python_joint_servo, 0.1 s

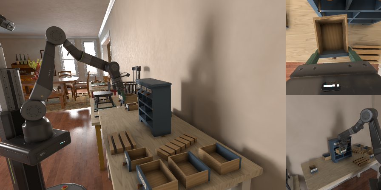R joints -55 29 85 -2 52 10, 419 393 1001, 16 17 -97, 73 -69 0, 88. Torso joints 431. Base. Camera 975 -555 1252, -38 90 -21, 93 38 -4
arm.servo_j([-0.967, 0.510, 1.487, -0.042, 0.910, 0.174])
arm.gripper.move(0.088)
torso.move(0.431)
base.move(0.000, 0.000, 0.000)

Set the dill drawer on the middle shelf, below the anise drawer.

arm.servo_j([-0.956, 0.532, 1.450, -0.038, 0.918, 0.174])
arm.gripper.move(0.078)
